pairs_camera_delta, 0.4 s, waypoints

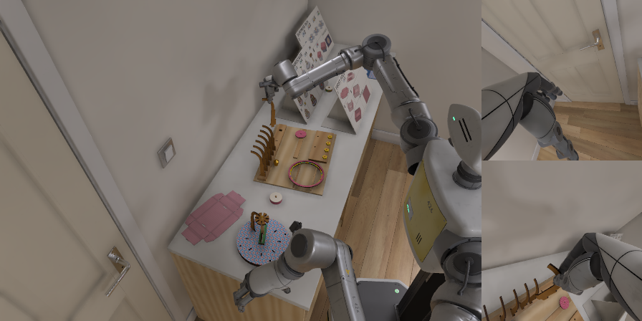R 124 -263 1533, 2 68 74, -24 -71 66, 0, tips 18 45 133, 18 59 134, 7 48 68, -12 46 60. L 58 339 909, 7 68 73, 97 -21 9, 104, tips 9 10 133, 25 -112 135, 6 -113 135, -11 -113 131. Base. Camera 1310, -7 -68 -73

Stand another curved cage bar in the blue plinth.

R: position x=-11 y=+137 z=-60 rotation rx=-2.1 ry=-16.8 rz=-16.5 grip=+1 thumb thumb_x=+3 thumb_y=+25 thumb_z=-12 index index_x=+4 index_y=-24 index_z=-12 middle middle_x=+0 middle_y=-1 middle_z=+1 ring ring_x=+0 ring_y=+0 ring_z=+0 | L: position x=+0 y=+0 z=+0 | base forward=+0 left=+0 turn_left=+0.0
